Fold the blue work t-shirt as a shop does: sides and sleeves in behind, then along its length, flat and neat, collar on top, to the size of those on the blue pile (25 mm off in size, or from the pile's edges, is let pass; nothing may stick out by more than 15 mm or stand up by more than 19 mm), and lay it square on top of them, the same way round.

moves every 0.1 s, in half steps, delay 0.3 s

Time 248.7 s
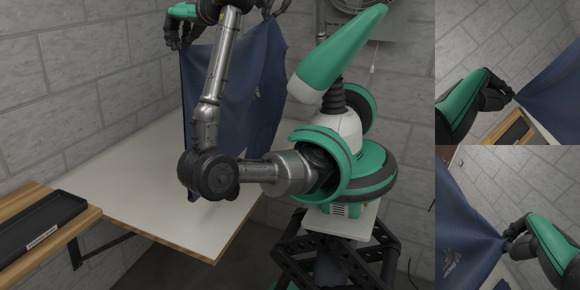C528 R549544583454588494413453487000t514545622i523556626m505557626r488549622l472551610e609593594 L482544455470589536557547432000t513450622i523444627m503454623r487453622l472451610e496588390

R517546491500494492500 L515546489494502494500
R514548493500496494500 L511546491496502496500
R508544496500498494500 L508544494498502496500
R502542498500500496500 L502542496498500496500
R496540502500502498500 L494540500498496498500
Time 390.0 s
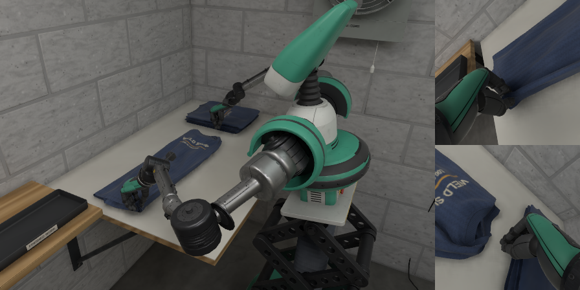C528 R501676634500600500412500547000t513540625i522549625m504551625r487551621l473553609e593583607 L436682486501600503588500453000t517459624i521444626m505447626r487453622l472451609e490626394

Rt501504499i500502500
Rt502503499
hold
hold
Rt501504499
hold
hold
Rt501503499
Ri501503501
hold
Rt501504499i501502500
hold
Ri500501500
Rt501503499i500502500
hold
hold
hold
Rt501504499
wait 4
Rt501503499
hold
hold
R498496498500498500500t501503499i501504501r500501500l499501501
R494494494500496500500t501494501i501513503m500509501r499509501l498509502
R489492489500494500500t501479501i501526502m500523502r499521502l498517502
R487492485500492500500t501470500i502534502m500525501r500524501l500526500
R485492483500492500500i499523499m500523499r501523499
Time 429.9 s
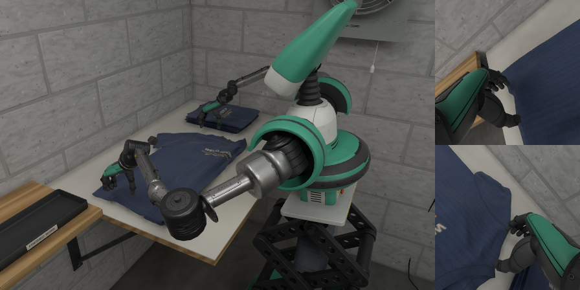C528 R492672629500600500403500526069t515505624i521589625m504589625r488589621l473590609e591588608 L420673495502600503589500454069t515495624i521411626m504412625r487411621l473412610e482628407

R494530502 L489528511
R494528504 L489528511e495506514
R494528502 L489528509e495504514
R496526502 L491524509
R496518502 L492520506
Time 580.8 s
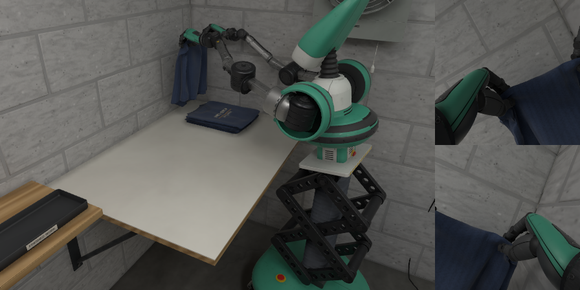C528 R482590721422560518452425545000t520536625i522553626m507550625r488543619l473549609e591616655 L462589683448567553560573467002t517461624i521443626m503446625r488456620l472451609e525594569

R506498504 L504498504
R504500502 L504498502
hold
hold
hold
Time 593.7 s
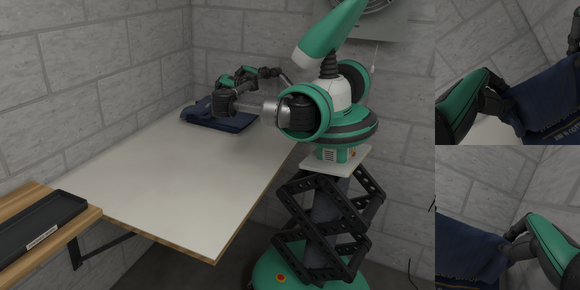C528 R528641702433573515442436550000t520536625i522552626m507550625r488543619l473549609e632668642 L507640663458578547565561455002t517461624i521443626m503446625r489456620l472451609e508615551

R527528488498500494500 L527528486496500496500
R525528488498500494500 L529528486496502496500
R525528488498500494500 L527528486496502496500e502506502
R527528486498500494500 L525528486494502496500e504504502
R527528486498498494500 L527528488494502496500e504508504
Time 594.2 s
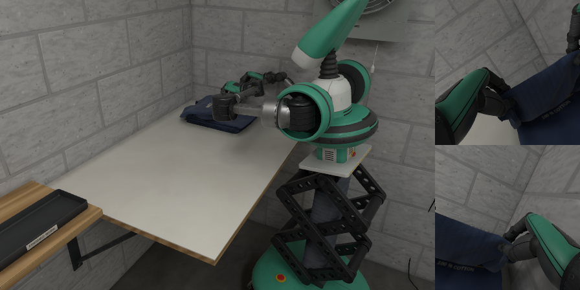C528 R536649698437576514439440552000t520536625i522552626m507550625r488543619l473549609e640670639 L515649659461581544567558453002t517461624i521443626m503446625r489456620l472451609e508619551

R527528486498498494500 L529528488494502496500
R527530488496500492500 L529530486494502496500
R527526488496500492500 L525528486496500496500
R525530486496498492500 L525528486496500494500
R525528486498498494500 L525528486494502494500
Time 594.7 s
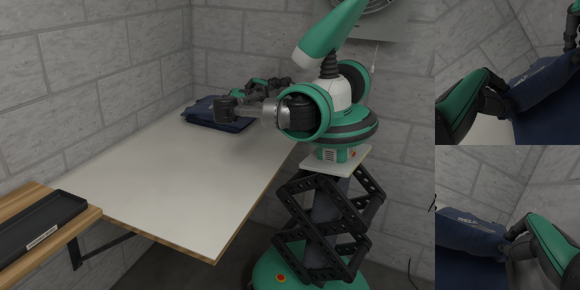C528 R543657695440579512436444552000t520536625i522552626m507550625r488543619l473549609e647672634 L522657656465584540567553448002t517461624i521443626m503446625r489456620l472451609e509621552

R523526489498500494500 L523528489494502496500
R521526491496500494500 L521526489496500496500e504506504
R517524491494500494500 L519524491496500494500
R516520493496500494500 L516518493496500494500
R512516493498498496500 L512516493
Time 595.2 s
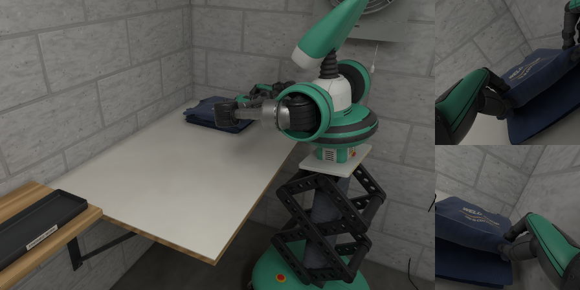C528 R550665692445583509433450554000t520535625i522552626m507550625r488543619l473549609e654673630 L529665652468587537569548445002t517461624i521443626m503446625r489456620l472451609e510625552

R508512496498498498500 L510512493498500498500
R506506498498500498500 L506506496498502498500
R504502498 L502502498
L500500500
R500500500
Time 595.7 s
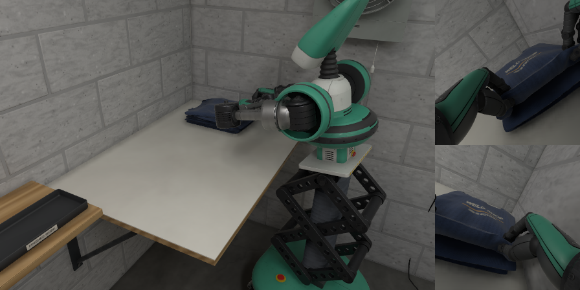C528 R553670690448585506431453555000t520535625i522552626m507550625r488544620l473549609e658673628 L533669650471589534570544444002t517461624i521443626m503446625r488456620l472451609e511627552

hold
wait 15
R502502500 L502504498
R502506500 L502508498
R502508498 L502508500
R502508498 L502508500
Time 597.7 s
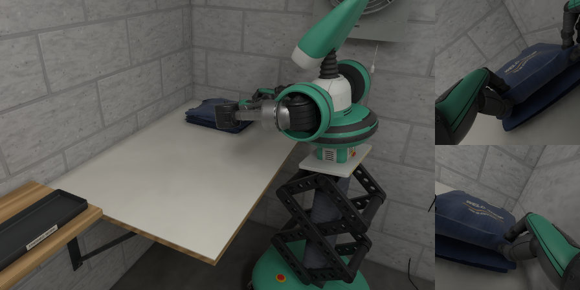C528 R554670690448585506430454555000t520535625i522552626m507550625r488544620l473549609e658673628 L533669650472590534570544443002t517461624i521443626m503446625r488456620l472451609e511627552

R500506500
hold
R500500500
hold
hold
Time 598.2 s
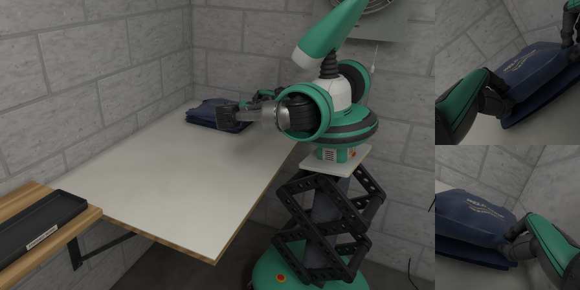C528 R554672690448585506430454555000t520535625i522552626m507550625r488544620l473549609e659673627 L533671650472590534570544443002t517461624i521443626m503446625r488456620l472451609e511628552

hold
hold
R500502500 L498502500
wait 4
Rt501541478i496475488m498490494r500501500l499501500 Lt503463480i498524489m501511495r500499500l500499501
Rt498523490i499494497m497502498r499513503l498508501 Lt500482491i499509495m501499498r498487503l497490502
Rt495493499i499517501m497518501r498528503l497522502 Lt498510500i500487500m501487500r499476503l498475501
Rt495477500i500527500m497529501r499529502l500529500 Lt497525501i499481500m501476500r498466502l500472500
Rt495472500i499526498m498526499r501524499l501521499 Lt498529501i500477499m500477500r500476500
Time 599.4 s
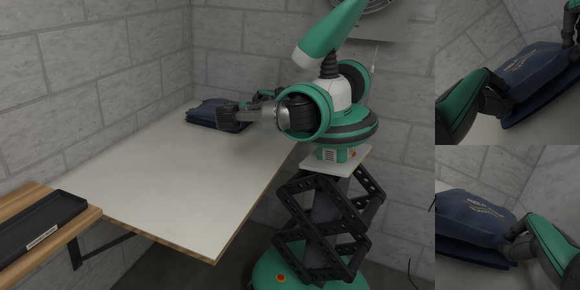C528 R554672690448585506430454555001t520535625i522552626m508550625r488545620l472550609e659673627 L533672650472590534570544443002t518461624i522443626m503446625r488455620l472450610e511628552

Rt498479500m499516499 Lt499521500l501490499
Rt500494499i499505498m500505499r501507499l501506499 Lt500507500i500494499m500495500r501495499l502494499
Ri499500500
Ri500499500 Lt500498500
hold
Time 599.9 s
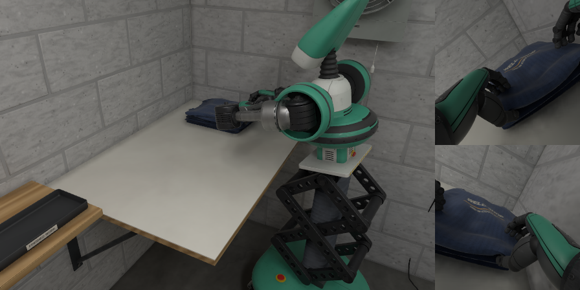C528 R554672690448585506430454555054t514512624i521581625m504581625r488579621l472579610e659673627 L533672650472590534570543443054t515488624i521419625m504419625r487421622l471420610e511628552

Lt500499500
L502498500
R502498498 L504498498
R506498498 L506498496
R508498496 L508500496
R508498496e501502490 L508500496
R508498496 L510498495
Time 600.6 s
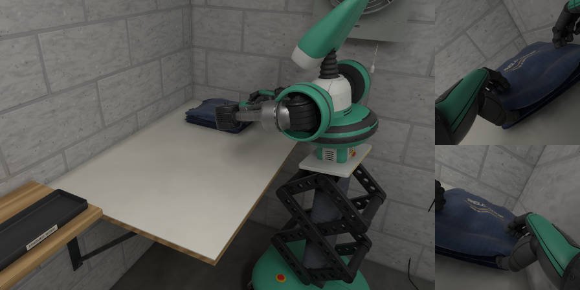C528 R554672690448585506430454555053t515513624i521580625m504581625r488581621l472582609e659673627 L533671650472590534570543443052t515487625i521420625m504419625r488419622l473417610e511628552

R510500495 L510498495
R510500493 L510498495
R510498493 L510498495
R510498495 L508498496
R510500495 L508500494
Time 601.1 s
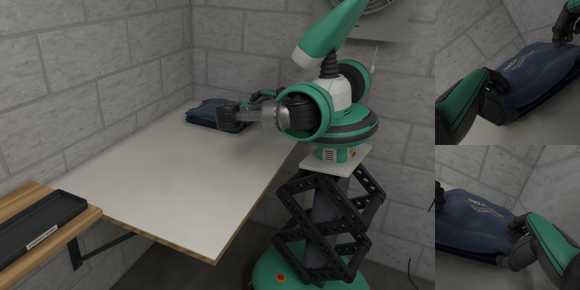C528 R556672689448585506430454555053t515513624i521580625m504581625r488581621l472582609e660673625 L535671649472590534570543444052t515487625i521420625m504419625r488419622l473417610e512629552

R508498496 L510498493
R508498496 L510498495
R510498495 L508498496
R508498496 L508500496
R506500496 L506500496
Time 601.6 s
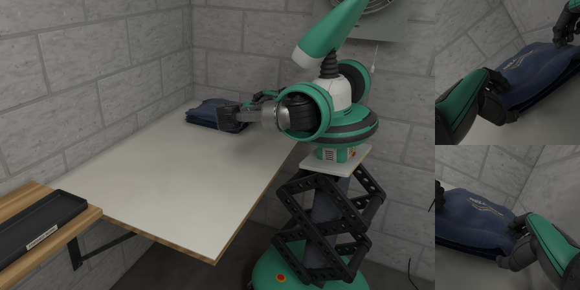C528 R559672687448585506430454555053t515513624i521580625m504581625r488581621l472582609e663673623 L538671647472590534570544444052t515487625i521420625m504419625r488419622l473417610e512629553

R504500496 L504500498e500494504
R504498498
R502498500 L502498500
hold
hold
